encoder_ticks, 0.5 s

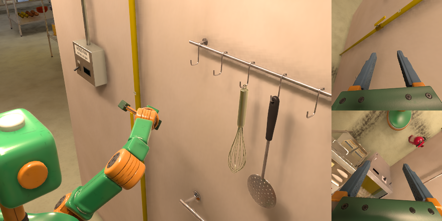R joints 157 19 -137 55 -32 115 -158, 337 -182 1354, 0 0 -100, 0 100 0, 80. L joints 136 -8 88 100 33 33 76, 205 567 1345, -13 84 -53, 37 53 76, 50. Torso joints 934. Camera 420 -454 1954, -13 87 -48, 99 14 -2
3835,2262,484,2678,1682,3356,255,80,3591,1952,3055,3181,2424,2420,2915,50,934

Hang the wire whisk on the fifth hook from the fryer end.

3835,2262,484,2677,1682,3357,255,80,3515,1924,3112,3271,2467,2099,2878,50,934
